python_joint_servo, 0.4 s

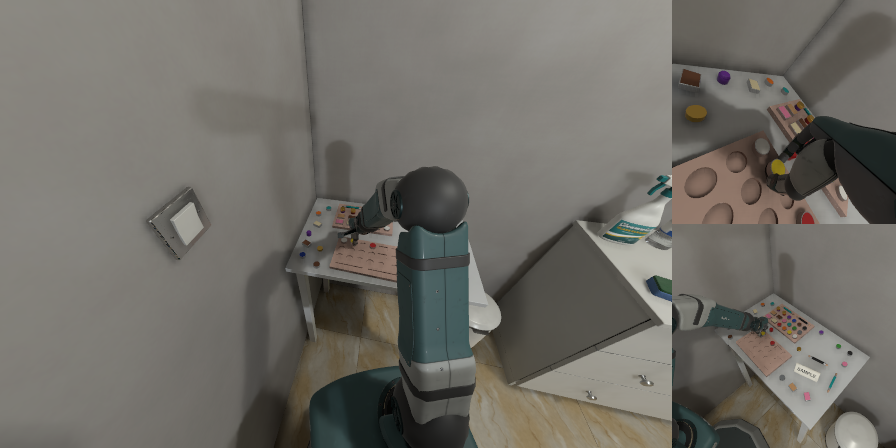R joints 2 28 114 1 0, 614 -4 32, 0 0 -100, 100 -3 0, 11, tips 15 30 124, 15 66 125, 6 45 62. Torso joints 530. Base. Camera 22 160 687, 72 -11 -68, -15 -99 0
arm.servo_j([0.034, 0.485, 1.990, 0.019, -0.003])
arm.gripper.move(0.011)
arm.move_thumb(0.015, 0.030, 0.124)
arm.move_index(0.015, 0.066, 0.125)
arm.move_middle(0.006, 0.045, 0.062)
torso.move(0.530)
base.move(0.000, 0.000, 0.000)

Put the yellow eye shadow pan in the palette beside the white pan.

arm.servo_j([0.035, 0.496, 1.990, 0.008, -0.003])
arm.gripper.move(0.000)
arm.move_thumb(0.015, 0.037, 0.122)
arm.move_index(0.016, 0.058, 0.123)
